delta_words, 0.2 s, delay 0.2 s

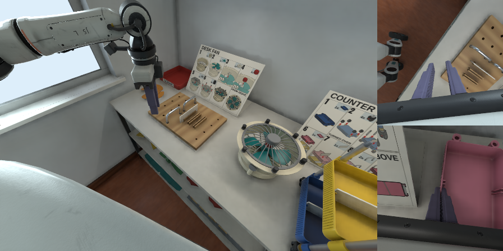R 831 567 84, 39 85 36, 68 0 -73, 2. L -119 337 391, 0 100 0, -3 0 100, 28. Base. Head 23 48. Camera 599, 0 74 67, 100 0 0

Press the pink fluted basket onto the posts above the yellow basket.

R right 1 up 66 tipaway 0 close 2 L right 0 B500500500
